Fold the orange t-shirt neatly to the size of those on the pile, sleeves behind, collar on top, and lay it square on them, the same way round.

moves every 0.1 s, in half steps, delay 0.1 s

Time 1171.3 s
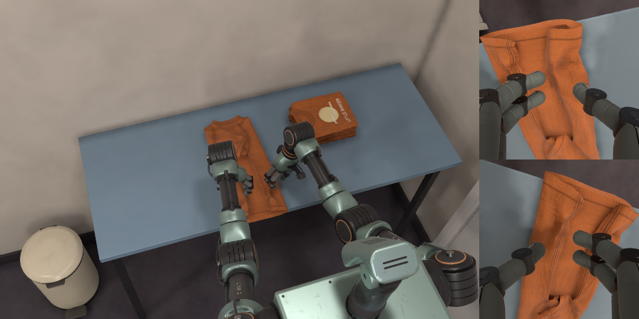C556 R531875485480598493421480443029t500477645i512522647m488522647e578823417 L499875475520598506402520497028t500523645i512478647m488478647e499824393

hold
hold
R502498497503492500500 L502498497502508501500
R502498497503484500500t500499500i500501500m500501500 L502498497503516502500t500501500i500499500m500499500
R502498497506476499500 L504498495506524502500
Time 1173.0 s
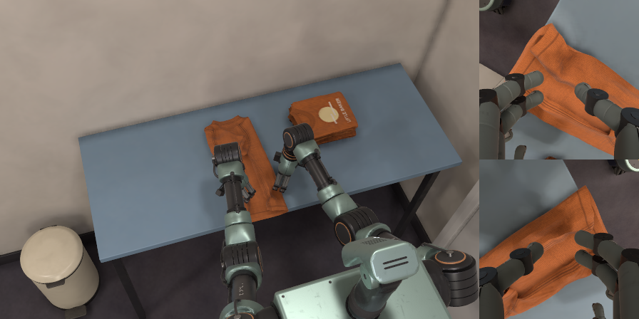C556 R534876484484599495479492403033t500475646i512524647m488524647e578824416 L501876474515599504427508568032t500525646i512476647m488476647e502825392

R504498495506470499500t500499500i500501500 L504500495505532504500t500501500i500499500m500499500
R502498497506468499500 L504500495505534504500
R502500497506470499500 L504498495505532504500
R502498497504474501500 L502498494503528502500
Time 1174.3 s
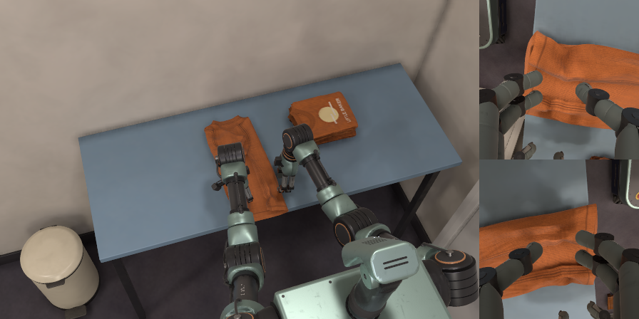C556 R535876485487599496514497401034t500474646i512525647m488525647e578825416 L501876474513599504456502590034t500526646i512475647m488475647e503826392

B531501501
B538501501
B545501501
B550501501
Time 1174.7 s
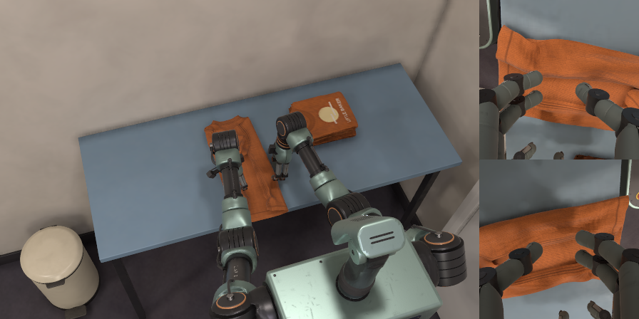C556 R530876498487599495514497401034t500474646i512525647m488525647e574824427 L496877487513599504456502590034t500526646i512475647m488475647e499825403

B555501501
B558501501
B559501501
B559501501
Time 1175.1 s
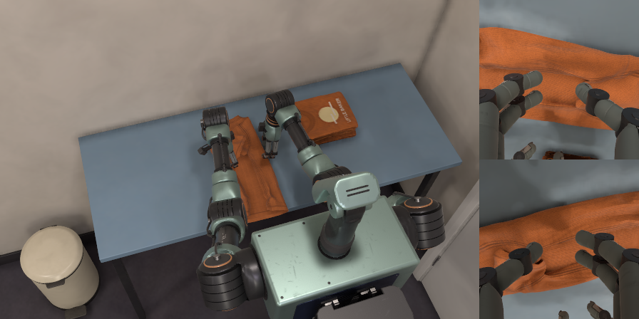C556 R522876520487599495514497401034t500474646i512525647m488525647e566825449 L489877509513599504456502590034t500526646i512475647m488475647e492826425

B558501501
B557501501
B553501501
B548501500
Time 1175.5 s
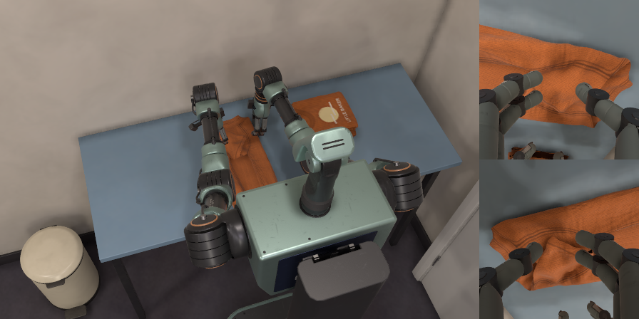C556 R514877544487599495514497401034t500474646i512525647m488525647e558825472 L481877532513599504456502590034t500526646i512475647m488475647e484826448

B542501500
B534501501
B527501501
B518500500
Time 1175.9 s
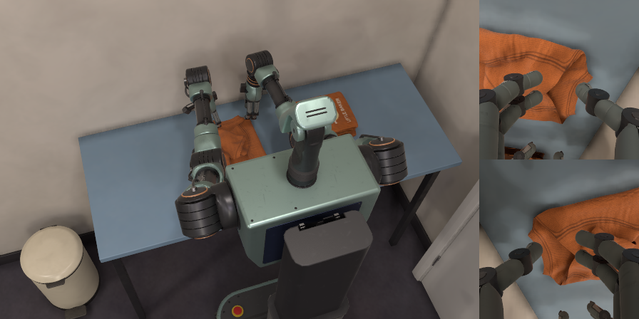C556 R508877560487599495515497401034t500474646i512525647m488525647e552825489 L475877549513599504455502589034t500526646i512475647m488475647e479826465

B509500500
hold
hold
hold
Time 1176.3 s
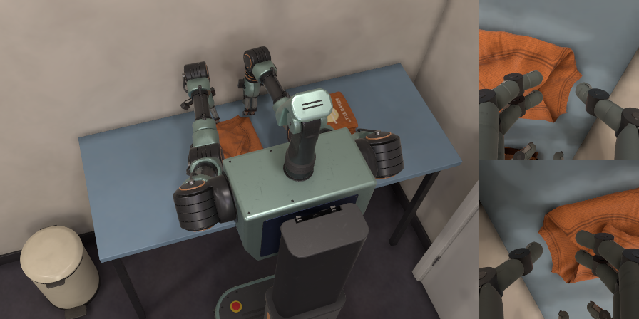C556 R507876563487599495515497401034t500474646i512525647m488525647e551825494 L474877552513599504455502589034t500526646i512475647m488475647e477826470

hold
hold
hold
hold
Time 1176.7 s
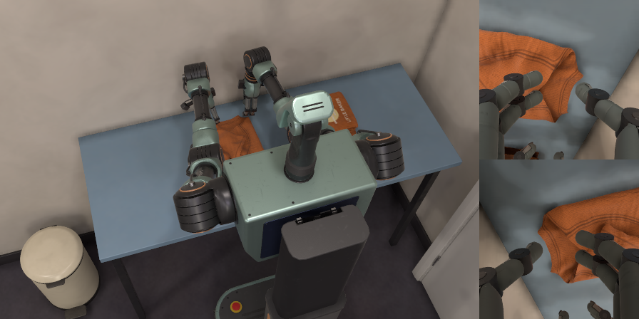C556 R507877563487599495515497401034t500474646i512525647m488525647e551825494 L474877551513599504455502590034t500526646i512475647m488475647e477826470

hold
hold
hold
R500502497 L500502497
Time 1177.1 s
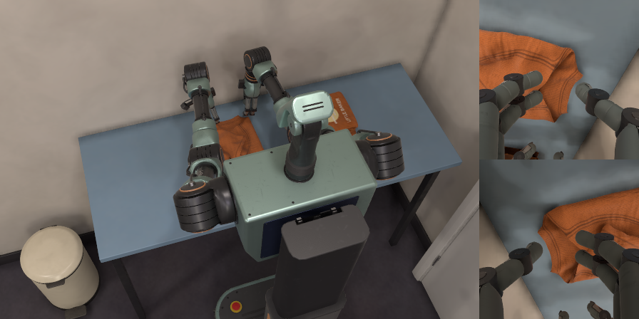C556 R507876563487599495515497401034t500474646i512525647m488525647e551825494 L474876551513599504455502589034t500526646i512475647m488475647e477826470

R500508497 L500508497499500502500
R499516494500500497500 L501516496
R499522492498500496500 L502520494498500503500
R496526492498500496500 L502528491496502502500
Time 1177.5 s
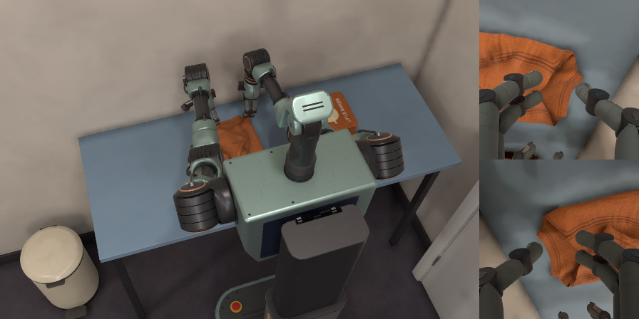C556 R507879562488599495515497401034t500474646i512525647m488525647e551825494 L474879551512599503455503589034t500526646i512475647m488475647e477826470

R496530492499500494500 L502530494496502502500
R497532490499500494500 L502532494496502505500
R498530493498500496500 L501528496496500505500
R499526494498500496500 L501526496496500505500
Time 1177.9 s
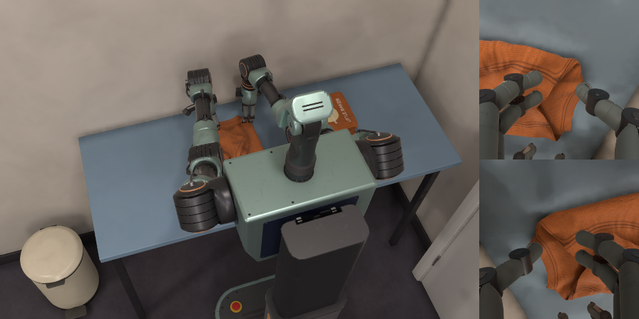C556 R506886561492599494514495401034t500474646i512525647m488525647e550824495 L474886550510600500457505590034t500526646i512475647m488475647e477825471

R501524496499500494500 L501524496498502503500
R501522496499500494500 L502522494496502502500
R500520497 L501518496
R501516496 L500516497
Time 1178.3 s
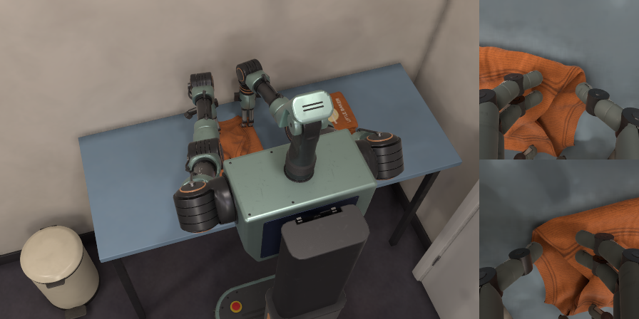C556 R506892561496600493514493401034t500474646i512525647m488525647e549820497 L474892550508600496457507590034t500526646i512475647m488475647e476822472

R504516495 L501518496
R502512497 L500512497
R502508497 L501508496
R501504496 L501504496
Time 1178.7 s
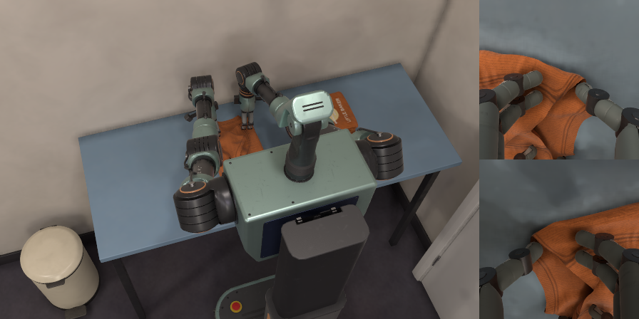C556 R506895561496600493514493401034t500474646i512525647m488525647e549818499 L474895550508600497457506590034t500526646i512475647m488475647e475820474

L501502496
hold
hold
hold
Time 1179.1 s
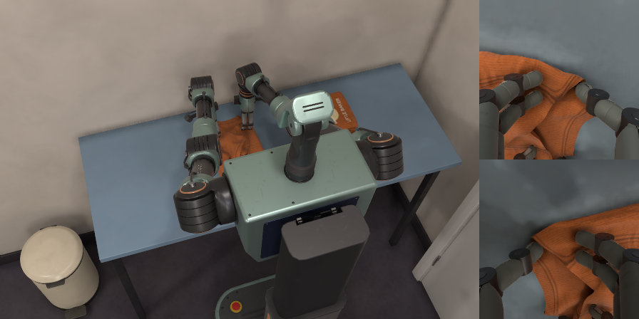C556 R506896561496600493514493401034t500474645i512525647m488525647e549817499 L474896550508600496457507590034t500526646i512475647m488475647e475819474

L501500496
R502500494m500499499
R503500492t500507498i500494498m500494498 L502500494t500492498i500506499m500506499
R503500490498500499500t500515496i500488497m500488497 L502500491t500484495i500513497m500513497
R501500488t500522492i500483495m500483495 L503500490497500500500t500476491i500519494m500519494
R502498491497500500500t500520491i500483494m500483494 L503498490t500479491i500518494m500517494
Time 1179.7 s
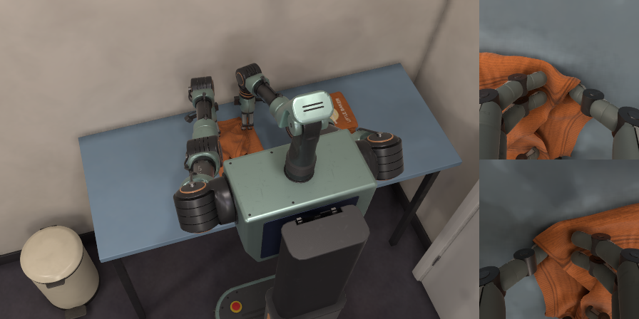C556 R506896560496600492514493401017t500484643i512518645m488517645e549818499 L474896549508600496457507590016t500516643i512482645m488483645e475821474

R502498491497500500500t500515493i500486495m500486495 L503496492498500499500t500486494i500514495m500513495
R505496491496500499500t500510496i500489497m500489497 L503498492497500498500t500490496i500511497m500510497
R503498490496500499500 L502496491t500489496
R503498490496500499500t500511496i500490497 L502496491496500499500i500512496m500510497
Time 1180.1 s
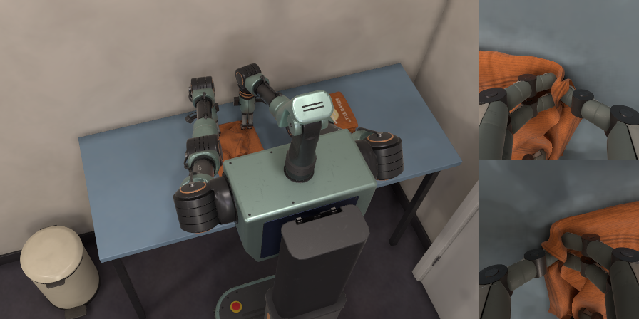C556 R506896559496599489514490402000t500493640i512510643m488509643e549817499 L475896549509599494457509590000t500507640i512490644m488491643e475820474

R504498488t500512495i500489496m500488496 L503500490494502498500t500487494i500513495m500511496
R503498490497500500500t500513494i500488495 L502496491m500512496
R503498490497500500500t500513494m500487495 L503498490498500499500t500486493i500514494m500512495
Rt500514493i500488495
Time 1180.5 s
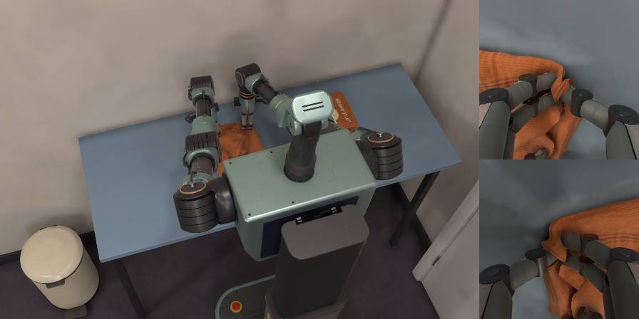C556 R506896558497599487514488402000t500493641i512509644m488509644e548815500 L475896547510599491458512590000t500507641i512490644m488491644e474818475

R503498492m500487494 Lm500513495
Ri500487495
Lt500485493
Rm500486494 Lm500513494
Rt500515493 Li500515494
Ri500487494
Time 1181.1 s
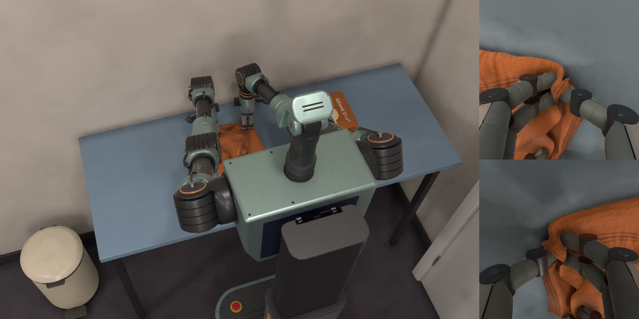C556 R506896558497599487514487402000t500493642i512509644m488508645e548815500 L476896547510599491458513590000t500507642i512490645m488492645e474818475

Lt500484492m500514494
Ri500486494 Li500516493
Rt500516492m500485493
Lm500515493
Lt500483491
R502496494i500485493 L501496496
R502492494502500501500m500484493 L501492496
R502488497t500516491 L501486496503500500500
R504482495503500502500 L501480496506500499500
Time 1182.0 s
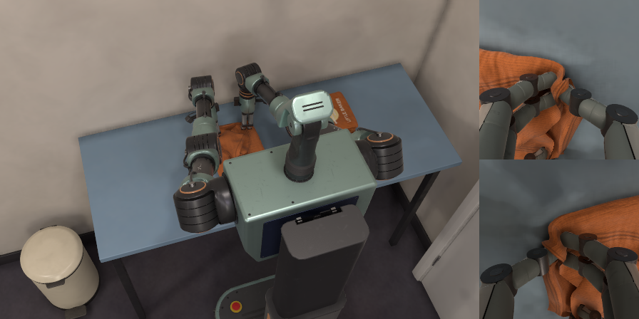C556 R506895557496599487514488402000t500494642i512508645m488508645e549817499 L476895547510599491458513590000t500507642i512490646m488492645e475819475

R502476497505500504500 L501476496506500499500
R502474494505500504500 L501474496506500499500
R501472498503500502500 L500472497
R502472497503500502500 L500472497504500498500
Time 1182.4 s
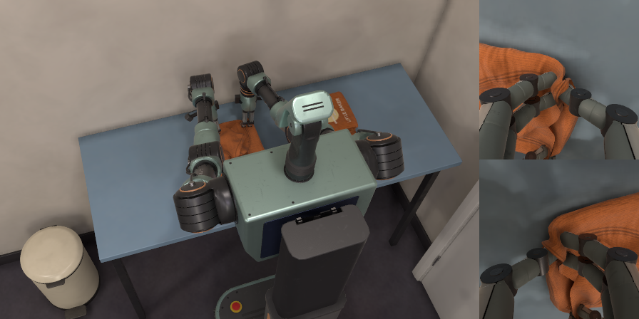C556 R506891557494599490514491401000t500493642i512508645m488508645e549823495 L476891547511599495458509590000t500506643i512490646m488492645e477824471

R501470498503500502500 L501470498504500498500
R502470497503502502500 L501472496504500498500
R502466497504502505500 L501468496506500499500
R502468497 L501466496506498499500
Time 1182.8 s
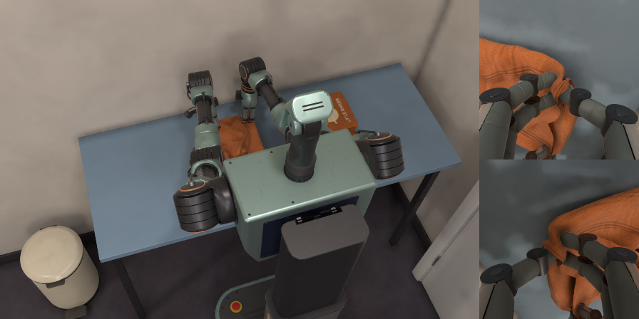C556 R506885558492599492514493401000t500493642i512508645m488508645e549826492 L476885547512599498458507590000t500506643i512490646m488492645e478827469

R502464497502500504500 L502464497504498498500
R502462497502500504500 L501464498504500498500
R502464497502500504500 L501464498504500498500
R501462498502500504500 L501462496504500498500
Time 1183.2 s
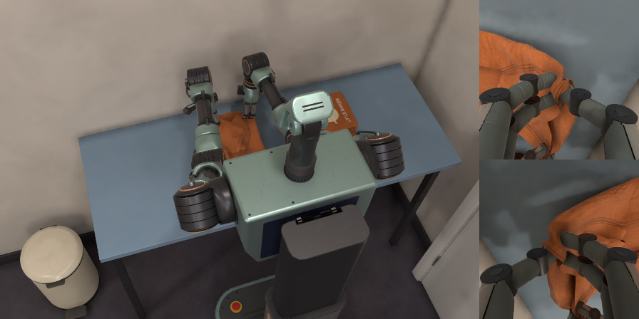C556 R507878558488599494514495401000t500493642i512508645m488508645e550828490 L476878547513599502457504590000t500506643i512490646m488492645e479829467

R502462497502500504500 L501462496502500497500
R502464497502500504500 L501464496502500497500
R502472497 L500472497
R501480498502500501500 L500480497501500498500
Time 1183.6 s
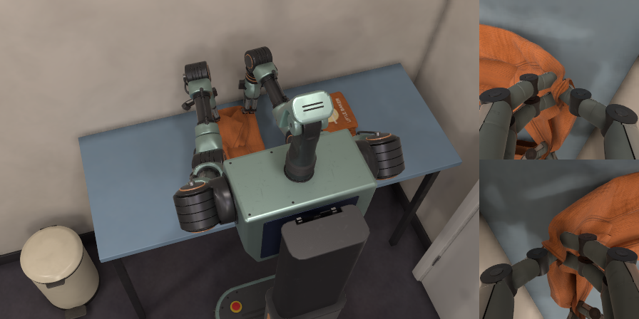C556 R507871557486599495514497401000t500493642i512508645m488508645e550829490 L476871547515599504457503590000t500506643i512490646m488492645e480829467

R500488497 L501488498
hold
hold
R501498498
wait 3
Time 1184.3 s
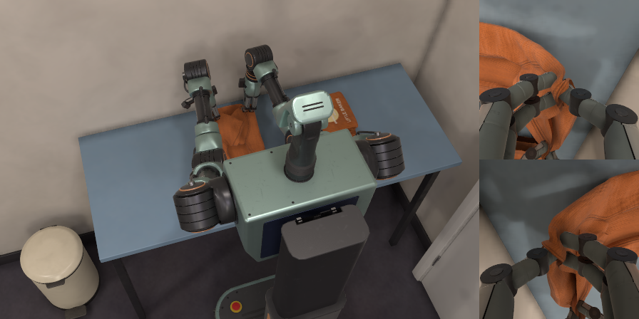C556 R507869557485599495514497401000t500493642i512508645m488508645e549828490 L476869547515599504457503590000t500506643i512490646m488492645e479829467

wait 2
B497500500
B487500500
B474499500
B460498500
B449498501
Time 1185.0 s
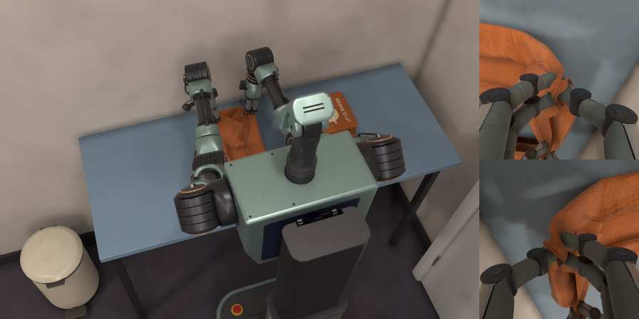C556 R508870554486599495514497401000t500493642i512508645m488508645e551829485 L477870543515599503457504590000t500506643i512490646m488492645e481829462

R506494489502500501500 B442498501
L500498497502500501500 B436498501
R500500500 B436498500
B440498500
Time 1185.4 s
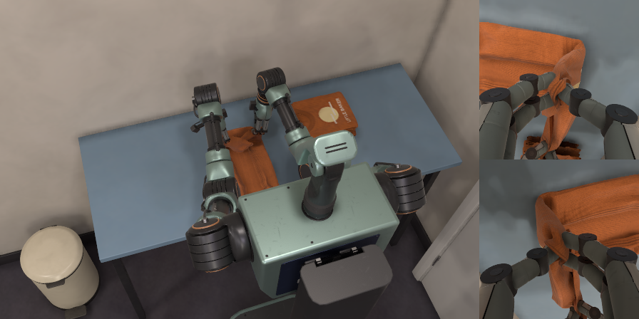C556 R516869530485599496514498401000t500493642i512508645m488508645e559829462 L485869519515599504457502590000t500506643i512490646m488492645e489829440

B445498500
B454499501
B465499501
B478499500
